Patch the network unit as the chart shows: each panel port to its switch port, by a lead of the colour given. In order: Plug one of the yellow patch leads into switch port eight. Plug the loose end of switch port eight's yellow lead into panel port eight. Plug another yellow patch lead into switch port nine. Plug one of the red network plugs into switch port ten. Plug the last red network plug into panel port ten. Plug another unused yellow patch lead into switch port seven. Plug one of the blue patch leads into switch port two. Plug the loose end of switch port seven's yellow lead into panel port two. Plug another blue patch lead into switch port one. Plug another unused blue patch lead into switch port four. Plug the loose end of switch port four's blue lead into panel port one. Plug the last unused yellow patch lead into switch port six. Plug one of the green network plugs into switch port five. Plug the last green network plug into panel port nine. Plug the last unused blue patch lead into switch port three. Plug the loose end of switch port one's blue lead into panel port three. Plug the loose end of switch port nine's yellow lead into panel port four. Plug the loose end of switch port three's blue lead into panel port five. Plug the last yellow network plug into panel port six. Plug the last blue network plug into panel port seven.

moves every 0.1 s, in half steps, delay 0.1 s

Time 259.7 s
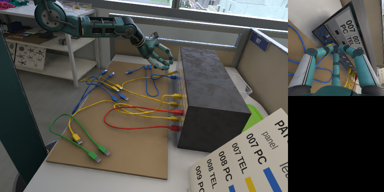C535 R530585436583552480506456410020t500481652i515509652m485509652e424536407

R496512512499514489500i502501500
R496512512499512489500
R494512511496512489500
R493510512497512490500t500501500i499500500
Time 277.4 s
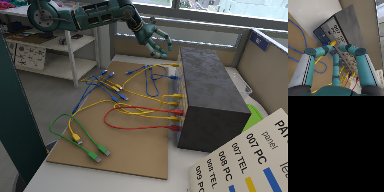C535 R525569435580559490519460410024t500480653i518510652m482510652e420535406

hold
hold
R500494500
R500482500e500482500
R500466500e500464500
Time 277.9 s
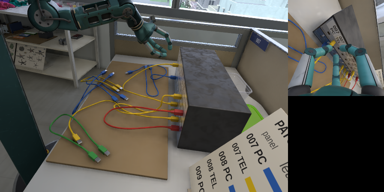C535 R525569435580559490519460410024t500480653i518510652m482510652e420535406

R500456500e500456500
R500454500e500458500
R500458500e500458500
R500472500e498466499
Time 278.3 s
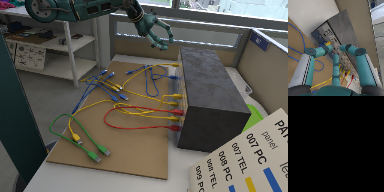C535 R525560435580559490519460410024t500480653i518510652m482510652e420527406

hold
hold
hold
hold
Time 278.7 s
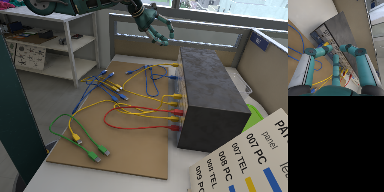C535 R525557435580559490519460410024t500480653i518510652m482510652e419523406

R481512498498490503500
R458524498492476507500
R432538495489464511500
R417548493486454514500
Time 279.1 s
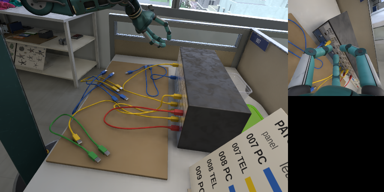C535 R521559435580560495527458413024t500480653i518510652m482510652e416523405

R408552494488450516500
R404554496489448514500
R404554496492446514500
R403552494492446514500
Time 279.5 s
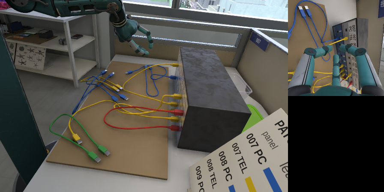C535 R502570434571569516559455433024t500480653i518510652m482510652e406521405

R404550493493448515500
R402550492495448516500
R403548490496448515500
R403546490498448516500
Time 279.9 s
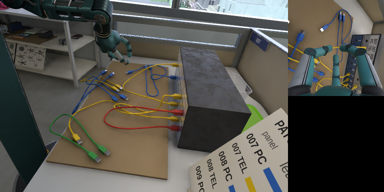C535 R480581433552576538584460464024t500480653i518510652m482510652e400520409

R421538491499456514500
R442528493499466512500
R464518494499480507500
R480508497499490504500
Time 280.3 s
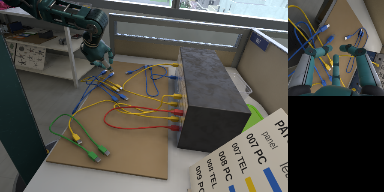C535 R462589432530580552595468493024t500480653i518510652m482510652e399519411

R490504500
R497502500499498502500
hold
hold
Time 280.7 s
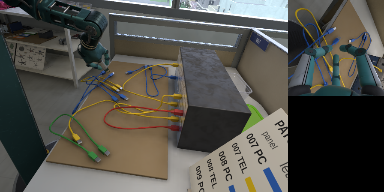C535 R459591431526581553596470498024t500480653i518510652m482510652e399519411

R500500533500494500500
R497506562500490500500
R498522557500492500500
R506536535
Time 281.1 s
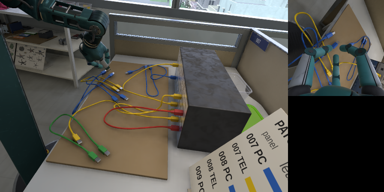C535 R459591438524581553596471502024t500480653i518510652m482510652e399519407

R508536519
R504528511
R502520507
R500514503
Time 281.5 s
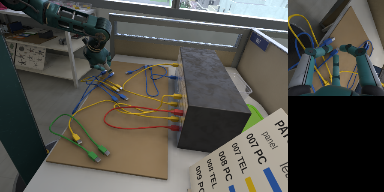C535 R460598443523581554596471503024t500480653i518510652m482510652e403521404

R501506498
R502502497
R507502498
R510502497m498501501
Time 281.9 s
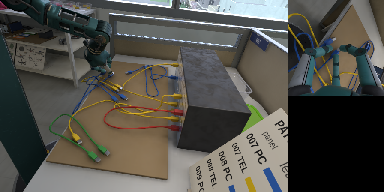C535 R460600443523581554595470503023t500480653i518510652m484509652e404521404

R511504496
R511506496m497502502
R511506496
R509506495m499500500
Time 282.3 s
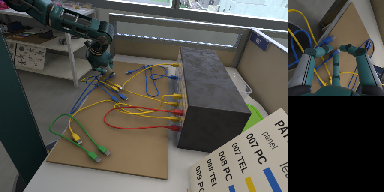C535 R462601442523581554595470503024t500480653i518510652m482510652e406521405

R511504493
R511506493
R511508493
R508512493m496502502
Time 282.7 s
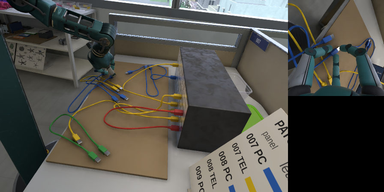C535 R464602441523581554595470503022t500480653i518510652m485509651e408522406

R505514497
R502516497m491505505
R501518498m488507506
R497518500t500503500i498499500m491505507
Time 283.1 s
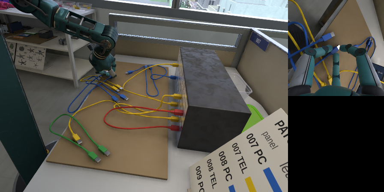C535 R466603440524581554595470503017t500480653i518510652m491505647e410522406

R496516502t500505500i496498500m494504507
Rt500501500m493504507
Rt500500499i496497500m494503506
Ri496497500m494503506
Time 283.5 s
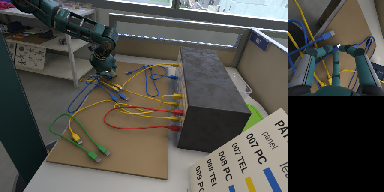C535 R466604440524580554595469503012t500480653i515509653m495503646e410522406

Ri496497500m494504507
Ri495497500m493504507
Ri495497500m493504507
Ri494497499m494504507
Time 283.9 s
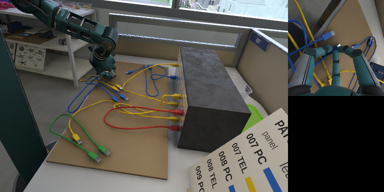C535 R466604440524581554595470503006t500480652i511506654m499500646e411522406

Ri493496499m494503507
Ri493496498m495503506
Rm495503506
Rt500503499i490494495m494503504
Rt500508497i484491491m499501501
Rt500512495i479488486m503498497
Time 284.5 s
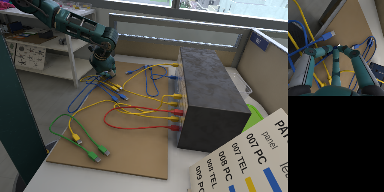C535 R466604440524581554595470503007t500481652i511506656m503498646e411522407

Ri479488486
Rt500510496i479488486m503498499
R500506500t500504498i483490490m498501502
R500508500t500501500i487493493m494503505
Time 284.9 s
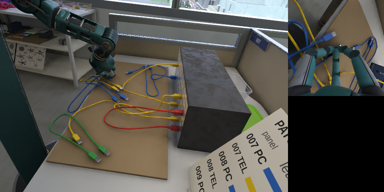C535 R465605440523581554595470503005t500485651i510506655m505497644e411522406

hold
hold
hold
hold
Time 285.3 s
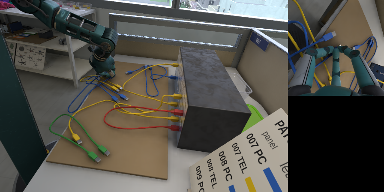C535 R465605440524580554595470503005t500485651i510506655m505497644e411522407

Ri487493493
R500504500t500501500i494497497m497501502
R503500500t500499500i500500501m499500500
R501498498i501500500
R500496497t500498499i501501499m498501500
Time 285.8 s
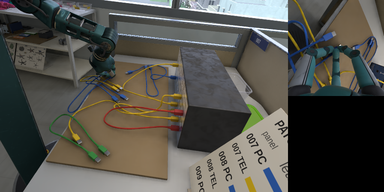C535 R466605440523581554595470503006t500484651i511506655m505497644e411522407

R496486492t500498500i502501499m497502501
R492474484t500499500i500500499m499501501
R487460472t500494501i507504499m486508505
R484450465i506504498m483510506
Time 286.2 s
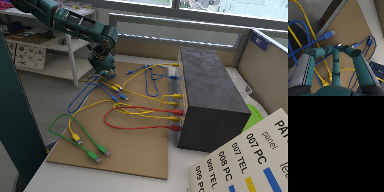C535 R465602438523581554596471503008t500482651i513507655m503498645e408522407

R486452469t500497501m484509506
R489462476t500501501i502501499m490506504
R494478485t500503500m494503502
R498490493t500502500
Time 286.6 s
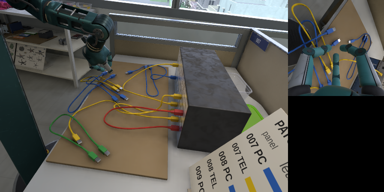C535 R462592431523581554595470503023t500478652i518511653m486508651e403521410

hold
hold
hold
R507526523500512500500
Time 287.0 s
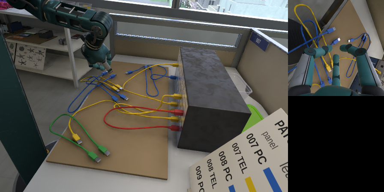C535 R462590430523581554596471503024t500479652i518511653m483510652e403520411

R515550545500520500500
R517554544500516500500
R515548530
R512542517
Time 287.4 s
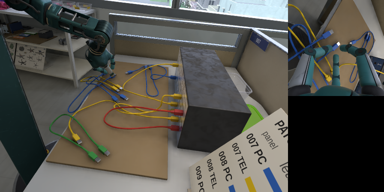C535 R465600438529581551595471493024t500480652i518511653m483510652e404521407

R505536509
R502520504
Rt500500502i497498500m501499501
R502508501500500500500t500501502i495497500m502499501
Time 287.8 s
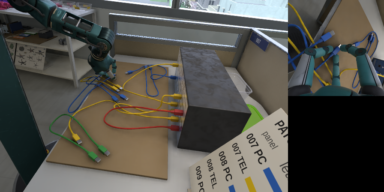C535 R465605440529581552595470493022t500482651i518510653m483510652e408522406

Rt500502502m503498501
Rt500503501i495497500m504498501
Rt500499500i495497500m499500500
Rt500499500i495497500
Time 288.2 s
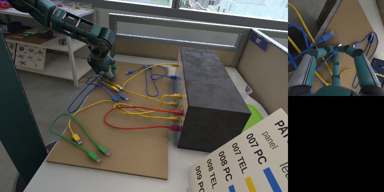C535 R465604440528581552595471493015t500484653i513507653m485509653e408522407

Ri495497500
Rt500502500i497498498m504498499
Rt500505498i493496495m508495497
Ri493496495
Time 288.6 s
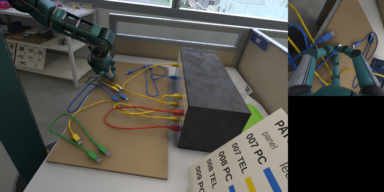C535 R465605440528580552595471493014t500484652i510506653m485509652e408522407

hold
R504508501
R504510501
hold
hold
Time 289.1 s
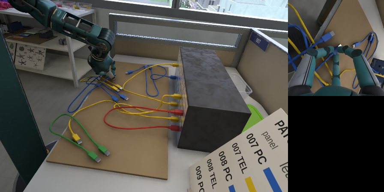C535 R465605440528580552595471493012t500485651i510506652m486508652e408522407

hold
R504502501
R504496501
R503488502
R502484501t500506498i496497498m507496496
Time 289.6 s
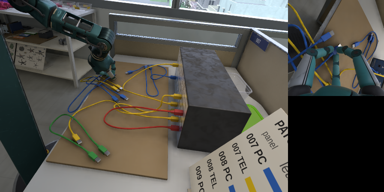C535 R466604440529581552595471493011t500484651i508505651m487508652e408522407

R502482501t500507497m509494495
R502480501t500508496m510493494
R502474504m510493494
R502472507501502498500m510493494
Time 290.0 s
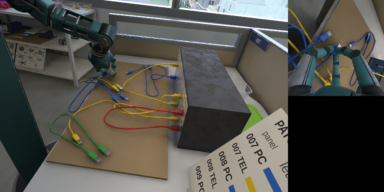C535 R466601440529581552595471493008t500485652i506503650m487508652e407521406

R509468515502504497500m510492495
R516464525505506497500i498499500m510492495
R528468545508510493500m509492494
R539476564512516491500i499499500m509492494
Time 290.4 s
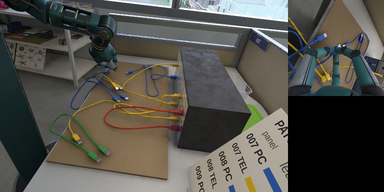C535 R468594443531579552595469490008t500485651i506503650m487508652e405521405

R552486582513520490500t500509496i498499499m510491493
R560492588513524490500t499510495i497498498m511490492
R574490574510536490500t499511494i496497497m513489491
R585486547508546493500i495497497m513488491
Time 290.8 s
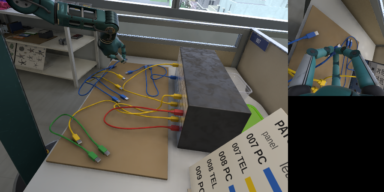C535 R479590460544573553590464474008t500485651i505503650m487507652e410522402

R590482518504554495500i496497498m513488491
R592478496501558498500t499511495m513488491
R592480483501558498500t499511495m513487491
R593484476502556497500t499508496i501500500m509490493
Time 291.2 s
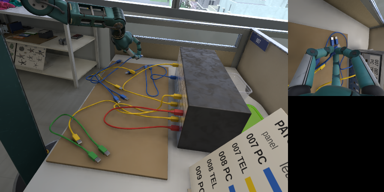C535 R498586465563570534572463442007t500485651i505503650m487507652e418523404

R591494462501556498500t499509496m510489493
R591508447501554498500t499511495i500499500m511488492
R585526434501550498500t499512494i498498499m512487491
R575540431501542498500t499512494i497498499m513486490
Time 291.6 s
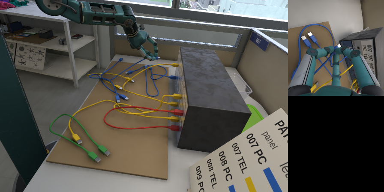C535 R518585456572569506543463417008t500485651i506503650m487507652e427523409

R555546449498526499500t499512494i498498499m513486490
R537544473t499512494i498498499m513486490
R521532489498504499500t500510495i490494493m514492492
R511518496
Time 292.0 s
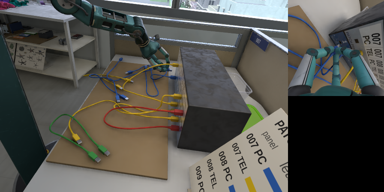C535 R531594445573568491524463411007t500485651i505503650m487507652e437522412

R504506498t500509496i492496495m512493494
R501502498t500507497i497498498m510494495
hold
hold
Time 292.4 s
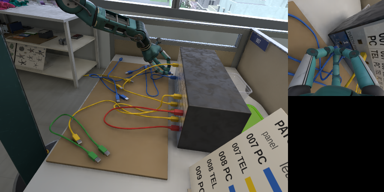C535 R532596445573568490523462410005t500485652i502501648m487508652e439521413

hold
R502502501499500494500
R502502501499500489500
R502504501498500486500
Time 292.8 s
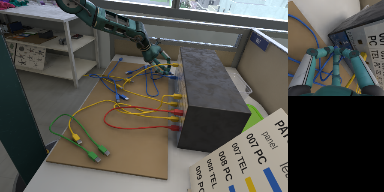C535 R533597445575566490522461410006t500485652i502501648m487508652e439521413

R503502500500500484500
R503502500501500486500
R503502500500502487500
R506502499499502492500
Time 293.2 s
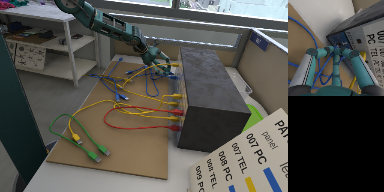C535 R533597445581558490518459410006t500485652i502501648m487508652e438522413

R508502499
R511500499
R512500497
R511500499
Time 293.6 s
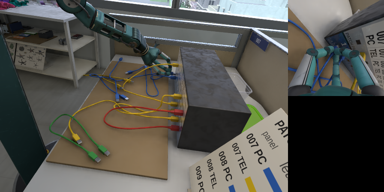C535 R535597444583555489516458410006t500485652i502501648m487508652e439521414

R511500499t500508496i496498498
Rt500509496i495497497m512493493
Rt500510495i494496496m514492492
Rt500511495i493496496m515492492
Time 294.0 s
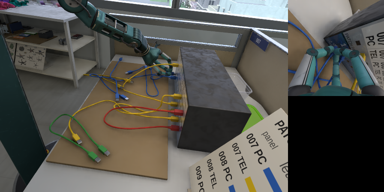C535 R536597444582556489516458410005t500485652i502501648m487508652e440521414

hold
hold
hold
hold
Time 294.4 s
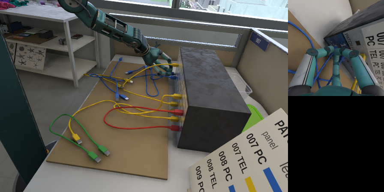C535 R536597444582555489516458410005t500485652i502501648m487507652e440521414

hold
hold
hold
hold
